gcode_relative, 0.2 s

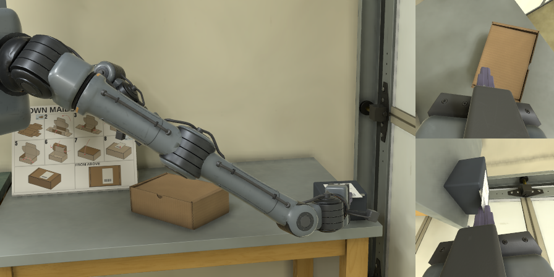R 643 -627 898, 96 24 -15, 13 11 98, 2. L 525 -141 963, 24 -56 -79, -97 -12 -21, 0. Base. Camera -778 -1293 1471, 76 59 -26, 61 -79 -3

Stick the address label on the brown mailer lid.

T1 G91 G1 X0.0 Y0.0 Z0.0 A0.0 B0.0 C0.0 S0.1
T2 G91 G1 X0.0 Y0.0 Z0.0 A0.0 B0.0 C0.0 S0.1
